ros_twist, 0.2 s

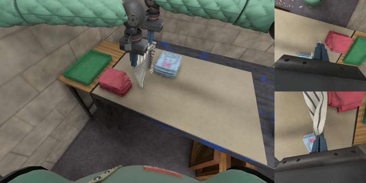R 798 -75 1148, 0 0 -100, 42 91 0, 2. L 600 15 1148, 0 0 -100, 41 91 0, 2. Base. Head 0 52. Camera 142 0 1520, 61 0 -79, 0 -100 0

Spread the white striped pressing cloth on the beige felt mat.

right_twist: {linear: {x: 0.004, y: 0.001, z: -0.003}, angular: {x: 0.00, y: 0.00, z: 0.00}}
right_gripper: {position: 0.005}
left_twist: {linear: {x: 0.002, y: 0.008, z: -0.003}, angular: {x: 0.00, y: 0.00, z: 0.00}}
left_gripper: {position: 0.000}
cmd_vel: {linear: {x: 0.000, y: 0.000}, angular: {z: 0.00}}
head: {pan: 0.00, tilt: 0.00}
